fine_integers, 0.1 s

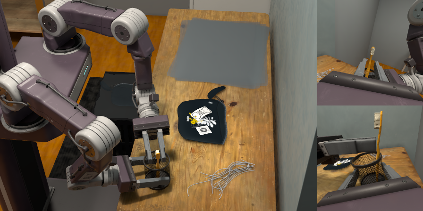R 441 -160 46, 88 41 -22, 42 -91 0, 79. L 435 -185 128, 29 -95 -14, -96 -29 0, 28. Camera 626 -1179 1210, -13 74 -65, 99 15 -3
44139,-15975,4571,-22122,-4910,-17620,7878,43518,-18454,12849,15404,-11445,13361,2832

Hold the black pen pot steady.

44153,-15979,4528,-22132,-4916,-17638,7500,42843,-16304,13914,15378,-11434,13365,2832
